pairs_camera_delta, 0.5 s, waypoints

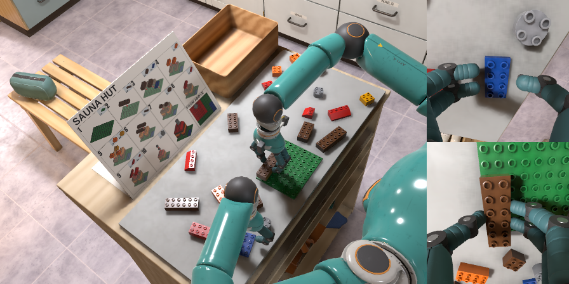R 161 58 1231, 13 59 80, 79 42 -44, 26, tips 0 -22 144, 12 21 146, -12 21 146. L 91 249 1129, 13 59 80, 92 22 -31, 39, tips 0 29 129, 12 -27 130, -12 -27 130. Base. Camera 1951, -13 -59 -80

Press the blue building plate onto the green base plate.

R: position x=+0 y=+3 z=+10 rotation rx=+0.0 ry=+0.1 rz=+0.2 grip=-14 thumb thumb_x=+0 thumb_y=+23 thumb_z=-10 index index_x=+0 index_y=-19 index_z=-7 middle middle_x=+0 middle_y=-18 middle_z=-6 | L: position x=+2 y=+11 z=+15 rotation rx=+0.2 ry=-0.1 rz=-0.3 grip=-9 thumb thumb_x=+0 thumb_y=-5 thumb_z=+0 index index_x=+0 index_y=+5 index_z=-1 middle middle_x=+0 middle_y=+5 middle_z=-1 | base forward=+0 left=+0 turn_left=+0.0
